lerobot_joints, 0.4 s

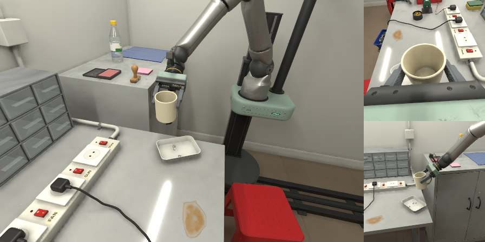R joints 52 27 -7 114 90 46 51, 473 -392 165, 82 -1 -58, 0 -100 1, 79. Torso joints 423. Camera 1054 -245 482, -83 -12 -55, -19 98 7
{"j1.pos": 51.6, "j2.pos": 26.6, "j3.pos": -6.9, "j4.pos": 113.6, "j5.pos": 89.6, "j6.pos": 45.8, "j7.pos": 50.6, "grip.pos": 71, "t1.pos": 422.8}

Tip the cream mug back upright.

{"j1.pos": 54.9, "j2.pos": 27.5, "j3.pos": -5.3, "j4.pos": 118.1, "j5.pos": 103.8, "j6.pos": 50.6, "j7.pos": 37.9, "grip.pos": 62, "t1.pos": 422.9}
